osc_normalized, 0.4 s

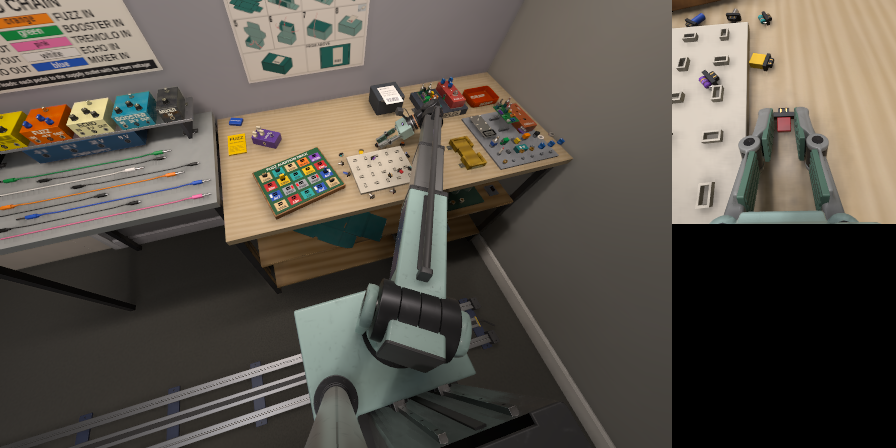R 773 -263 19, 7 84 -54, 100 -7 0, 20. Base. Camera 18 152 790, 47 -13 -87, -27 -96 0

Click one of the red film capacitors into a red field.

[0.000, 0.001, 0.000, 0.002, 0.000, 0.015, 1.00, 0.000, 0.000, 0.000]
